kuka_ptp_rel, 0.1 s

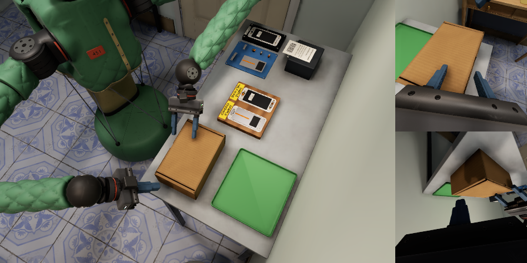R joints 93 64 -84 115 110 -45 -24, 762 -205 141, 35 72 -60, -92 39 -7, 0. L joints 120 42 -116 131 -121 35 50, 662 -12 99, 49 -58 -65, -83 -55 -13, 63. Torso joints 459. Base. Camera 1064 -232 996, -37 26 -89, 66 75 -6

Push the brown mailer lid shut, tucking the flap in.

R: PTP_REL {A1 -0.07, A2 -1.56, A3 0.50, A4 -2.27, A5 2.33, A6 -3.81, A7 -3.52}
L: PTP_REL {A1 -0.24, A2 0.00, A3 0.02, A4 0.00, A5 -0.31, A6 0.05, A7 0.11}
SET_torso({t1 0.9})
